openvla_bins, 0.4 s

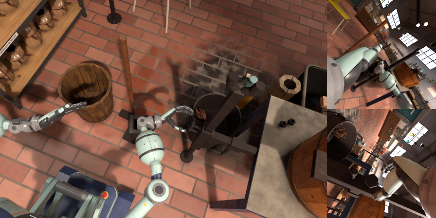R 116 63 1138, 92 39 -2, 38 -86 34, 79, tips 14 0 124, 21 94 125, 4 94 125, -12 95 122. L -371 63 946, 89 44 -12, -45 80 -40, 28, tips 55 -104 75, 26 -140 101, 5 -154 102, -18 -145 97. Camera 1719, 7 -39 -92

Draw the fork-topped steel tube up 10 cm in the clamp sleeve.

129 134 138 109 138 125 212 128 128 128 128 128 128 128 128 128 128 128 128 128 128 128 128 128 128 76 128 128 128 128 128 128 128 128 128 128 128 128
